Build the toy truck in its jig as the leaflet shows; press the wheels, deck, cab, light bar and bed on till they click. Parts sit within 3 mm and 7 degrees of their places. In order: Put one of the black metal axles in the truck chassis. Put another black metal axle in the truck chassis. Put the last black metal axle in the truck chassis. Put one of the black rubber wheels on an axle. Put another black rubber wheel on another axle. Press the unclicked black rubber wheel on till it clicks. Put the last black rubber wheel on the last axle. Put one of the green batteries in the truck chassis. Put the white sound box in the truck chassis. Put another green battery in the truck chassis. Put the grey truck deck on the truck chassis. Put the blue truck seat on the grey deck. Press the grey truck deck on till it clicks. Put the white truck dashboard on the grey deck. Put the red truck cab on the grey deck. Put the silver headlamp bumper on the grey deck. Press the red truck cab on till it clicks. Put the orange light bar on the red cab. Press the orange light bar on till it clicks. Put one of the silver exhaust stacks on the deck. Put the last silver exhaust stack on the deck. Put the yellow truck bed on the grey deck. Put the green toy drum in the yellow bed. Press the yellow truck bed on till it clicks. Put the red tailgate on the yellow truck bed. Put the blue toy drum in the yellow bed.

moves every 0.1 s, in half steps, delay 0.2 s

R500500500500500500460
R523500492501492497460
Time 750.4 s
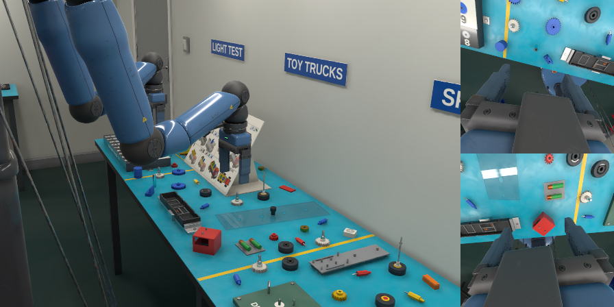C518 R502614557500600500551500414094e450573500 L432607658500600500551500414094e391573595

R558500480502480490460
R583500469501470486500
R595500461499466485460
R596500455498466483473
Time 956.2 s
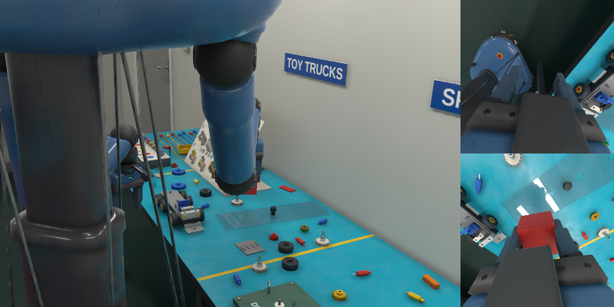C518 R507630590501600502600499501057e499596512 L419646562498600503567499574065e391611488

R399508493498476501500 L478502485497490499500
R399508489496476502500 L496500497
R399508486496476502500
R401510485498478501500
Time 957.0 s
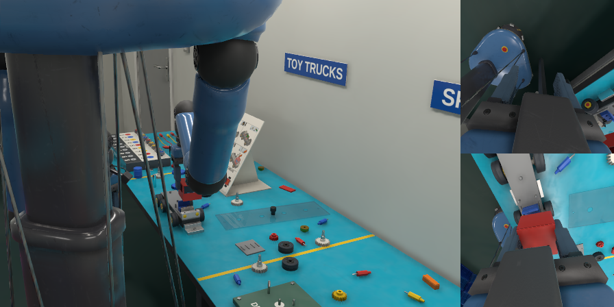C518 R463635585501600499593499536057e482596511 L409647557500600500558500582065e390611482

R482502496
hold
hold
hold
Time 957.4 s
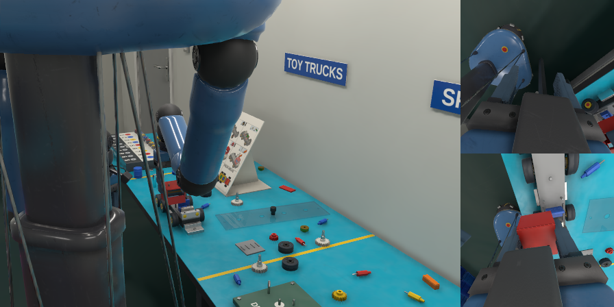C518 R455636584500600500591500541057e480596510 L409647557500600500558500582065e390611482

hold
hold
hold
R525504509
R546510518
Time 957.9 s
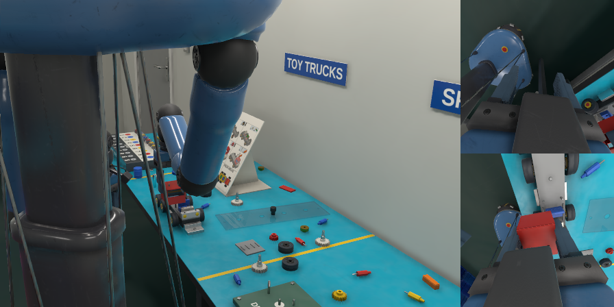C518 R455636584500600500591500540057e480596510 L409647557500600500558500582065e390611482

R544520519
R532526513499500498500
R515528508
R504524503
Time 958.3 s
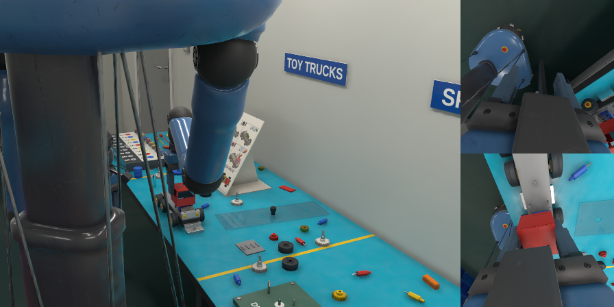C518 R463639587500600500591500540057e483595511 L409647557500600500558500582065e390611482

R501518497
R500516496
R501516497
R501514497
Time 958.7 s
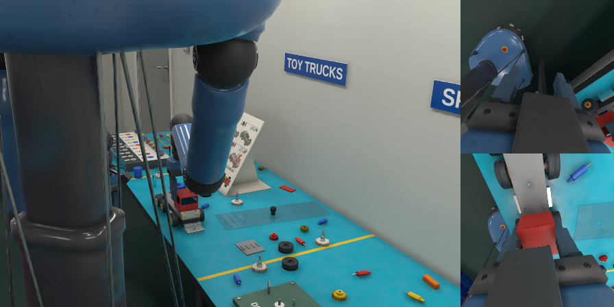C518 R464644588501600500591500541057e484596511 L409647557500600500558500582065e390611482

R500508500
hold
hold
hold
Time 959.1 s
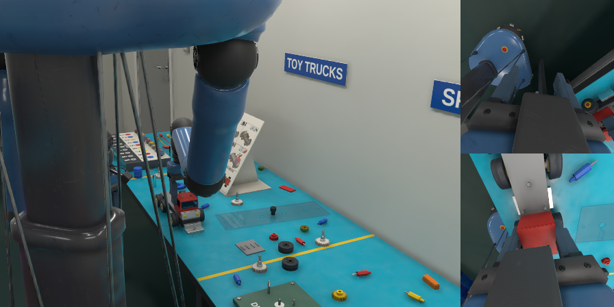C518 R464647587500600500591500541057e484596510 L409647557500600500558500582065e390611482

R500498500500500500510
R500498500500500500508
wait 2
R501492497
R502480495
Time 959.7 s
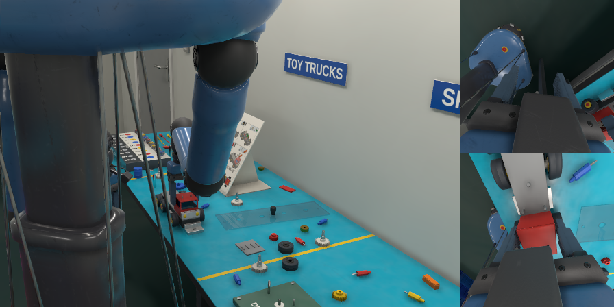C518 R464647587500600499591500540065e484596511 L409647557500600500558500582065e390611482

R502472492
R502468492
R503476494
hold
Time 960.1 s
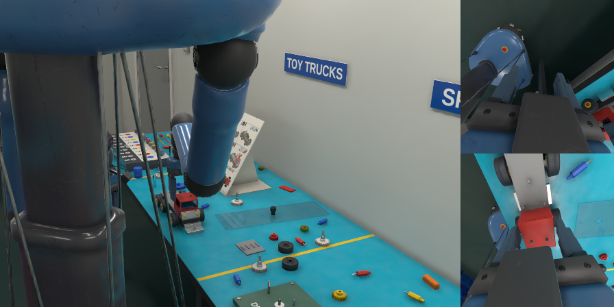C518 R465642586500600500591500540065e484596510 L409647557500600500558500582065e390611482

R500498500500500500500
R500498500500500500477
hold
hold
hold
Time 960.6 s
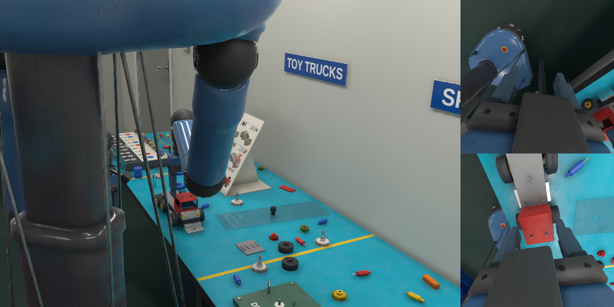C518 R465640586500600500591500540065e484596510 L409647557500600500558500582065e390611482

hold
hold
R500502500
R500508500
R500514500
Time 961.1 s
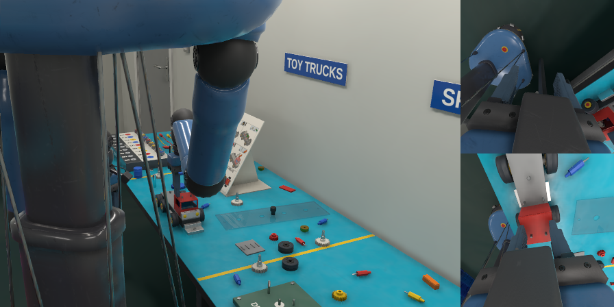C518 R465640586500600500591500540042e484596510 L409647557500600500558500582065e390611482

hold
hold
hold
R499512498
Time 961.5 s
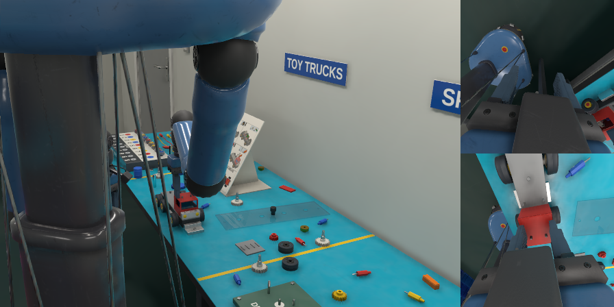C518 R465641586500600500591500540042e484596510 L409647556500600500558500582065e390611482

R499518498
R501524497
R501528497
R501530497
hold
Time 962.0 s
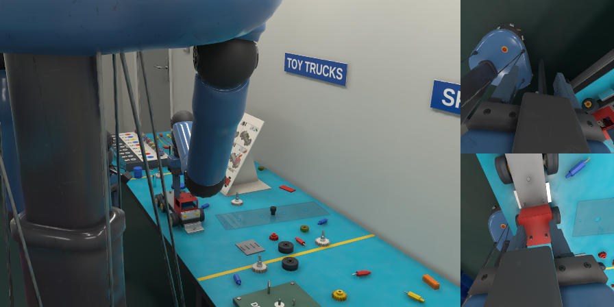C518 R465641586500600500591500540042e484596510 L409647556500600500558500582065e390611482

hold
R501506497
R504480500
R521454505500504500500
R543442509502512499500
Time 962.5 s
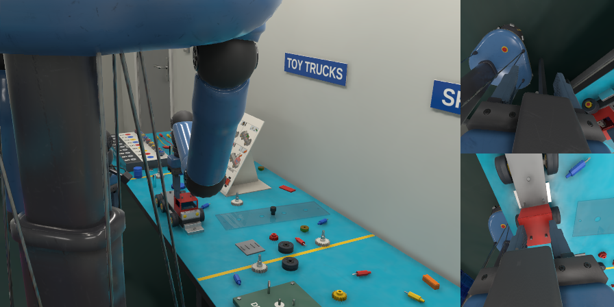C518 R465641586500600500591500540042e484596510 L409647556500600500558500582065e390611482

R573464509500518500500
R597492512500524500527
R609506512500526500500
R608510508500526500500
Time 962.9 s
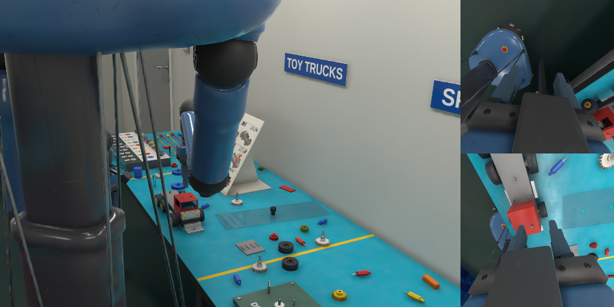C518 R477632588500600500595500531042e490596512 L409647556500600500558500582065e390611482

R607510501500528500500
R606508495500528500500
R605508489501526497500
R605508485501526497500
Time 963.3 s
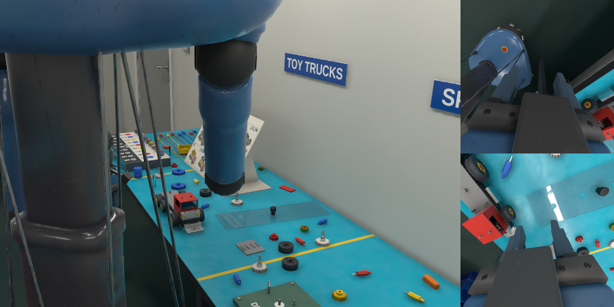C518 R499634589500600500599501512054e497596512 L409647557500600500558500582065e390611482

R605508480500526500500
R605510476500526500500
R603510472499526498500
R602508466499528498500
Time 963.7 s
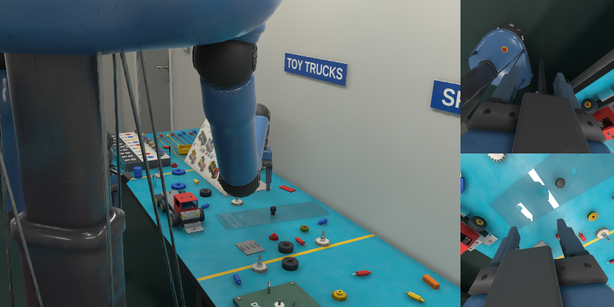C518 R525636585500600500599500490069e509597509 L409647557500600500558500582065e390611482

R599506461500528500500
R597508457500526500500
R594508452502526499500
R594508447501526497500
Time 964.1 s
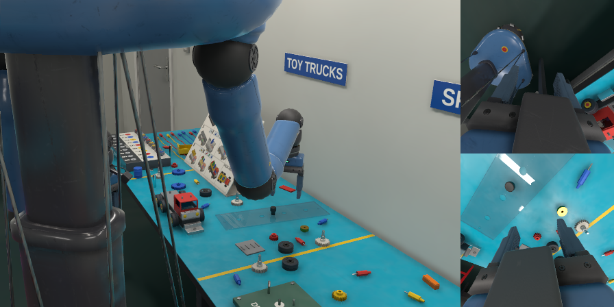C518 R548638577499600500595501469069e517597506 L409647557500600500558500582065e390611482

R591508442499526498500
R588508439500528500500
R583508435500528500500
R581508431499526498500
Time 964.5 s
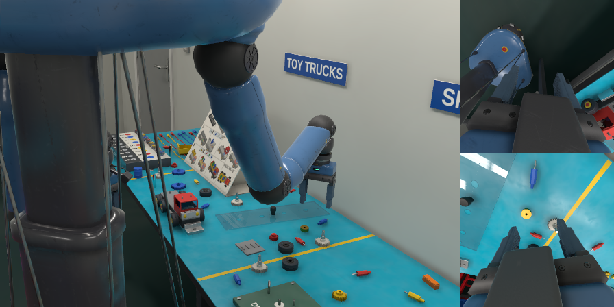C518 R566640567500600500588500452069e523597502 L409647557500600500558500582065e390611482

R578508426499526498500
R575508424500526500500
R570508419500528500500
R567508417499528498500
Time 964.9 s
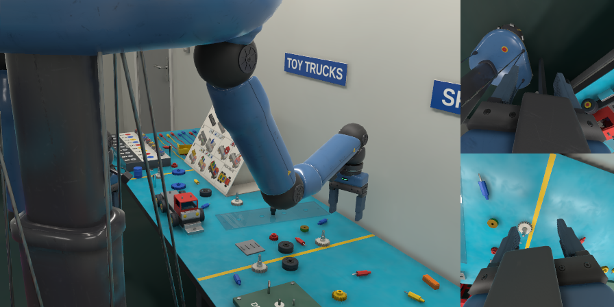C518 R587642549500600500574500433069e531598494 L409647557500600500558500582065e390611482

R563510414499526498500
R559510412500526500500
R559510412500528500500
R563512414499528498500
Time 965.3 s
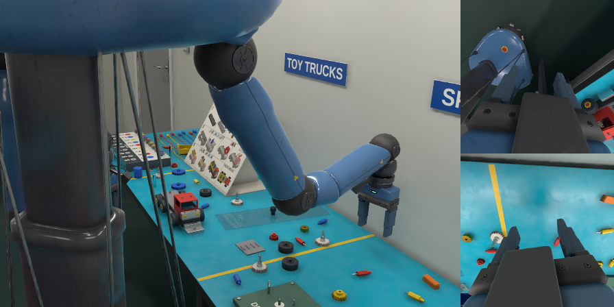C518 R602644531500600500559500419069e536598486 L409647557500600500558500582065e390611482

R568516420499526498500
R572518427500526500500
R568516432500524500500
R555514441497520499500
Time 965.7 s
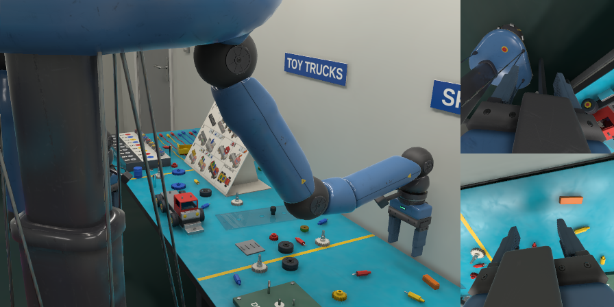C518 R616648512500600501540500409069e544595481 L409647557500600500558500582065e390611482

R531508465
R508500489499504498500
hold
hold
